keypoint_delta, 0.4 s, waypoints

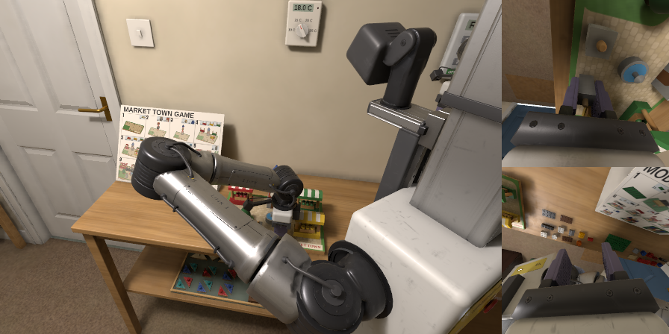R 543 308 689, 0 100 0, 94 0 33, 51. L 99 617 579, 0 100 0, 17 0 99, 23. Base. Camera 676, 1 56 83, 100 -1 0

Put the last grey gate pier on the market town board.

R500500500 L500507500498500492501500508 B500500500
